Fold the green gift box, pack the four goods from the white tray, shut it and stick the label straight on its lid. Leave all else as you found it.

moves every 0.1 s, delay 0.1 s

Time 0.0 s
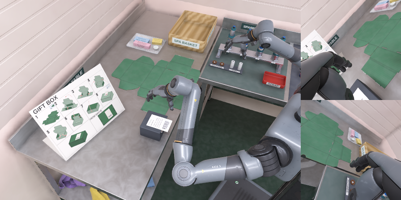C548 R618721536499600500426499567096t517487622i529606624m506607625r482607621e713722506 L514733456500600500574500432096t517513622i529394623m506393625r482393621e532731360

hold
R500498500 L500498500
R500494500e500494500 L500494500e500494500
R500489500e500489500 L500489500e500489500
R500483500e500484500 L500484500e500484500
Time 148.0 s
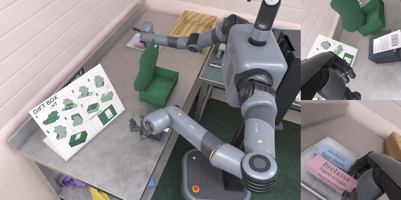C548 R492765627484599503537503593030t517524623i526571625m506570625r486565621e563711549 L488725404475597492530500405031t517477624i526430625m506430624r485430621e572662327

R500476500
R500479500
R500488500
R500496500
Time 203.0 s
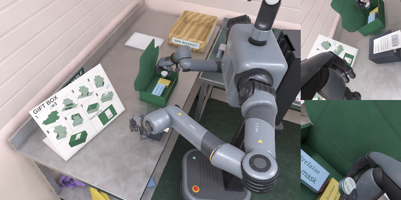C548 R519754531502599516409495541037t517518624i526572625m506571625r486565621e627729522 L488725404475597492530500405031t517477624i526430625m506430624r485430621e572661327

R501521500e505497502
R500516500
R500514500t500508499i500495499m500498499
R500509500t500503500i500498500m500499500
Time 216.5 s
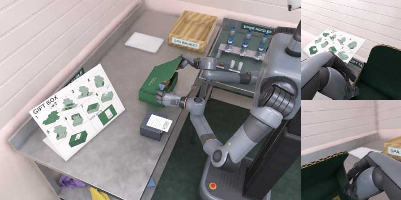C548 R535747539423563491475483595002t519538624i525562626m506551624r487551620e664743511 L513748489452536580587530539005t518465624i525438626m506447624r487450620e574729374

Rt499498500i500501500m500503500r500503500
Rt499498500i500501500m500504500r500503500
Rt499494499i500503499m500508500r499507500
Rt498488499i501507498m500513501r499509500
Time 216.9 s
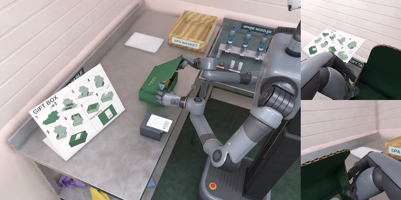C548 R534747538423563490474483595008t519535624i525566627m506554624r487554620e664743512 L513748489452536580587530539005t518465624i525438626m506447624r487450620e574729375

R499502500t498486499i501510497m500515501r499514501
Rt498491500
Rt499496500i501506498r499509501
Ri500502499 Lt497488496i499513496
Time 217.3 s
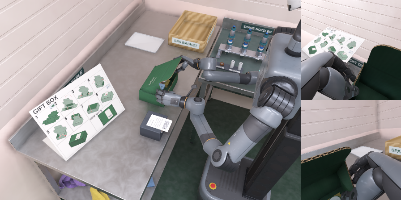C548 R534748538424564490474483595033t517523623i526575624m506569624r486567621e664743512 L513748489453536580588529538005t518465624i525439626m506447624r487450620e574729375

R502500500i500499500
R512497499i500498501
R522493501i500497501
R528488512i500497501
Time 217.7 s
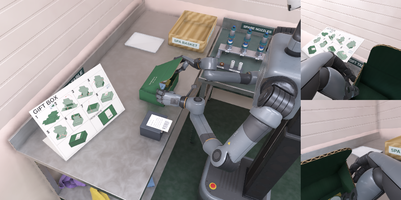C548 R536747538424564490474483595035t517522623i526577623m506571624r485571621e666743511 L513748490453536581588529538005t518465624i525439626m506448624r487450620e574729375

R528486523499500500500t500502500i500500501m500497500r500497500
R519485521495496498500t500504500i500495501m500495500r500494500e518490527
R509485512490491496500t500504500i499490500
R503485505487488495500t500504500i499489500m500495500r500494500
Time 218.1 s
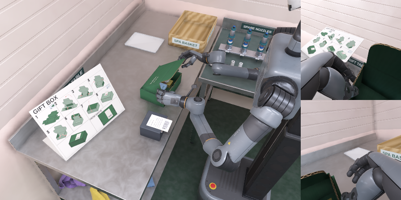C548 R547742544425564486471487595031t517523623i526575625m506569625r485569621e676740517 L514748490454537581588530537004t517465624i525440626m506448624r487450620e573729375

R501485502487488494500t500504500i499495500m500496500
R501485501487488494500i500497500
R500484501486488495500t500503500i500498500
R500484501486488495500i500497500m500499500
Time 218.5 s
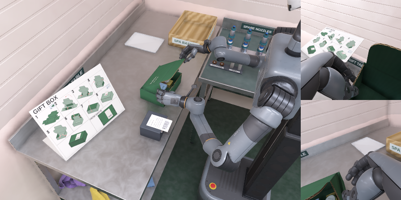C548 R548735545434565461454507589020t517528623i525565625m506563625r486563621e676733533 L514748490454537581588530537004t517465624i525440626m506448624r487450620e573729375

R500485500486488495500t500501500i500499500m500501500
R500485500486487495500t500502500i500498500m500499500
R500486500486487495500t500501500i500501500m500501500
R500486500486488495500
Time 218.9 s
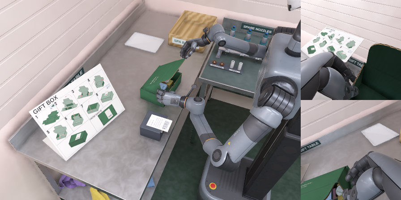C548 R549728544449558437440528575017t517530623i525563625m506563625r486563621e673727545 L514748490454537581588530537004t517465624i525440626m506448624r487450620e573729375

R499485500486488495500i500501500
R498485497487488495500
R497486493487489494500
R494485481488495491500m500499500
